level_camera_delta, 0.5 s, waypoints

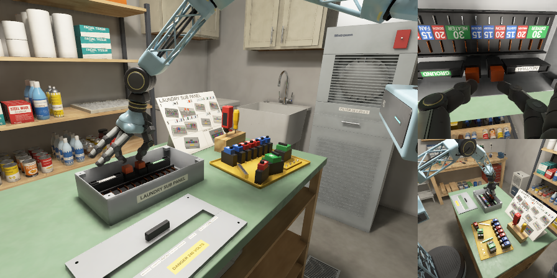R -274 326 793, -20 98 4, -70 -12 -70, 36, tips 0 -30 175, 30 124 157, 0 29 178, -30 125 157. Camera 424, 0 31 95, 100 -1 0

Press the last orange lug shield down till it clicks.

R499509499499499501501t500500501i500500500m500499499r500500500
